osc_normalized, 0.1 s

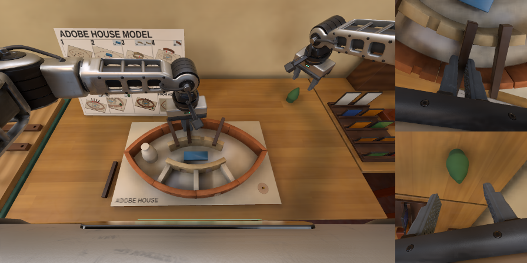R 596 -409 105, 18 -30 -94, 86 51 0, 62. L 404 33 74, 0 1 -100, -13 99 1, 11. Base. Head 0 58. Camera 109 0 517, 53 0 -85, 0 -100 0

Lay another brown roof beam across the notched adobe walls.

[0.000, 0.000, 0.000, 0.000, 0.000, 0.000, -0.14, -0.002, 0.004, -0.008, 0.000, 0.000, 0.000, 1.00, 0.000, 0.000, 0.000, 0.000, 0.000]
